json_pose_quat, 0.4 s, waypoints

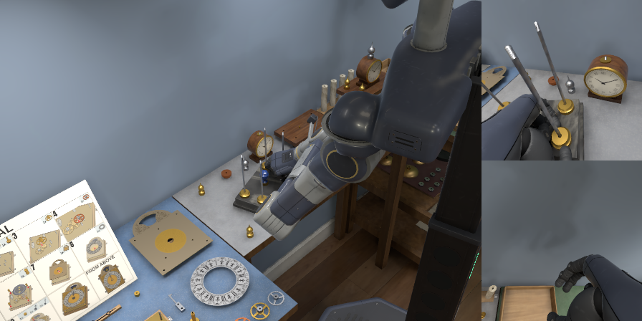R 347 -684 1212, 1 0 -100, 70 -72 1, 37, tips 15 21 124, 23 72 125, 6 73 125, -10 41 66, -22 39 59. L 422 -86 857, 20 -30 -93, -86 -52 -2, 16, tips 18 -25 107, 17 -67 108, 6 -45 62, -10 -43 56, -22 -41 51. Base. Camera -199 930 1889, 47 -61 -63, -82 -57 -7
{"right": {"position": [0.347, -0.684, 1.212], "rotation": [0.002, 0.927, 0.375, 0.003], "gripper": 0.037, "thumb": [0.015, 0.021, 0.124], "index": [0.023, 0.072, 0.125], "middle": [0.006, 0.073, 0.125], "ring": [-0.010, 0.041, 0.066], "little": [-0.022, 0.039, 0.059]}, "left": {"position": [0.422, -0.086, 0.857], "rotation": [0.084, 0.855, -0.484, 0.166], "gripper": 0.016, "thumb": [0.018, -0.025, 0.107], "index": [0.017, -0.067, 0.108], "middle": [0.006, -0.045, 0.062], "ring": [-0.010, -0.043, 0.056], "little": [-0.022, -0.041, 0.051]}, "base": [0.000, 0.000, 0.000]}

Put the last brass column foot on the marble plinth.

{"right": {"middle": [0.006, 0.072, 0.125], "ring": [-0.010, 0.040, 0.066]}, "left": {"position": [0.422, -0.086, 0.852], "thumb": [0.018, -0.024, 0.107], "index": [0.017, -0.068, 0.108], "middle": [0.006, -0.045, 0.063], "little": [-0.021, -0.041, 0.051]}}
